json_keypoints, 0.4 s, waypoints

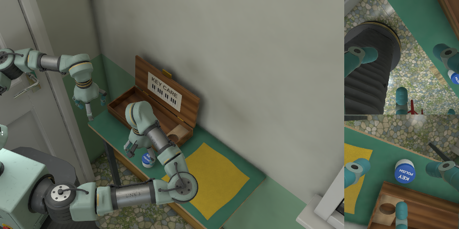R 383 -318 140, 0 0 -100, 50 87 0, 76, tips 0 -52 147, 37 21 147, -37 21 147. L 452 -61 203, 0 0 -100, 88 -48 0, 76, tips 0 52 147, 37 -21 147, -37 -21 147. Base. Camera -304 -734 1369, 57 25 -78, 39 -92 -1
{"right": {"points": [383.4, -317.9, 260.4, 359.0, -359.0, 140.4, 406.9, -276.0, 140.5], "thumb": [0.0, -52.3, 146.7], "index": [37.0, 21.2, 146.9], "middle": [-37.0, 21.2, 146.9]}, "left": {"points": [452.8, -60.9, 323.2, 494.4, -83.5, 203.0, 410.4, -37.6, 203.4], "thumb": [0.0, 52.3, 147.0], "index": [37.0, -21.2, 147.0], "middle": [-37.0, -21.2, 147.0]}, "base": [0.0, 0.0, 0.000]}

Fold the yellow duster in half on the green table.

{"right": {"points": [390.6, -303.9, 254.2, 371.6, -333.9, 134.0, 407.5, -270.9, 134.5], "thumb": [0.0, -34.6, 146.8], "index": [28.7, 16.7, 146.9], "middle": [-28.7, 16.7, 146.9]}, "left": {"points": [454.4, -63.5, 296.3, 489.4, -56.8, 176.2, 418.9, -69.9, 176.3], "thumb": [0.0, 34.7, 147.0], "index": [28.2, -16.5, 147.0], "middle": [-28.2, -16.5, 147.0]}}
